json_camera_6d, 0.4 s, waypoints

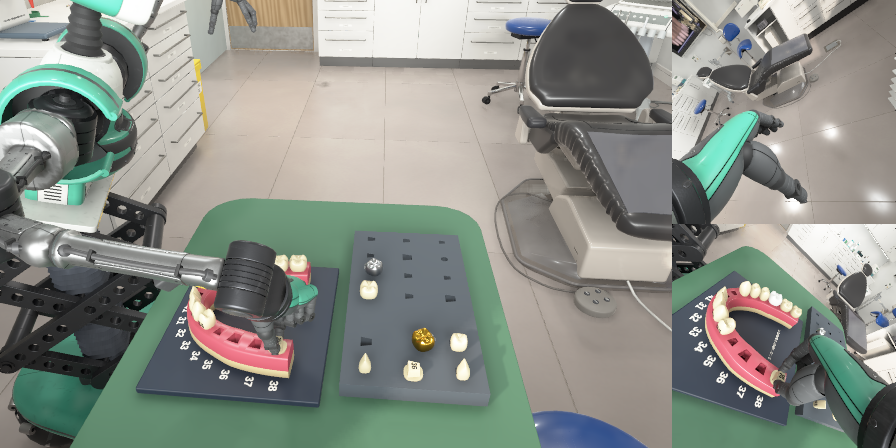R -82 161 693, 1 84 55, 20 -54 82, 2, tips 15 34 124, 16 58 125, 7 45 63, -10 42 56, -22 42 51. L -292 -550 1399, 1 84 55, -97 13 -18, 96, tips 15 12 123, 21 -106 124, 4 -106 125, -13 -107 122, -28 -104 102. Base. Camera 584, -1 -84 -55
{"right": {"position": [-0.082, 0.161, 0.693], "rotation": [-0.980, -0.098, 0.173, 0.199, -0.539, 0.818], "gripper": 0.002, "thumb": [0.015, 0.034, 0.124], "index": [0.016, 0.058, 0.125], "middle": [0.007, 0.045, 0.063], "ring": [-0.010, 0.042, 0.056], "little": [-0.022, 0.042, 0.051]}, "left": {"position": [-0.292, -0.550, 1.399], "rotation": [0.224, 0.530, -0.818, -0.975, 0.131, -0.182], "gripper": 0.096, "thumb": [0.015, 0.012, 0.123], "index": [0.021, -0.106, 0.124], "middle": [0.004, -0.106, 0.125], "ring": [-0.013, -0.107, 0.122], "little": [-0.028, -0.104, 0.102]}, "base": [0.000, 0.000, 0.000]}

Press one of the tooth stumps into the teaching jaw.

{"right": {"position": [-0.082, 0.164, 0.695], "rotation": [-0.981, -0.101, 0.165, 0.193, -0.537, 0.821], "gripper": 0.000, "thumb": [0.017, 0.052, 0.118], "index": [0.018, 0.043, 0.119], "middle": [0.007, 0.045, 0.063], "ring": [-0.010, 0.042, 0.056], "little": [-0.021, 0.041, 0.051]}, "left": {"position": [-0.291, -0.550, 1.397], "rotation": [0.224, 0.532, -0.817, -0.975, 0.129, -0.183], "gripper": 0.096, "thumb": [0.015, 0.012, 0.123], "index": [0.021, -0.106, 0.124], "middle": [0.004, -0.106, 0.125], "ring": [-0.013, -0.107, 0.122], "little": [-0.028, -0.104, 0.102]}, "base": [0.000, 0.000, 0.000]}
